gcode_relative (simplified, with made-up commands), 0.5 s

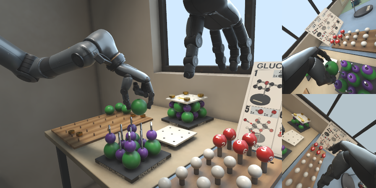R 502 -342 292, 0 0 -100, 100 0 0, 96, tips 17 -13 122, 29 106 123, 6 107 125, -18 107 121. L 527 -64 169, 0 0 -100, -85 53 0, 29, tips 16 -15 123, 26 -76 125, 6 -45 63, -14 -42 57. Base. Camera 174 -570 329, 57 80 -20, 80 -59 -8

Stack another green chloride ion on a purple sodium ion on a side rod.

T2 G91 G1 X-1.0 Y-3.0 Z-8.8 A0.0 B0.0 C0.0 S13.5
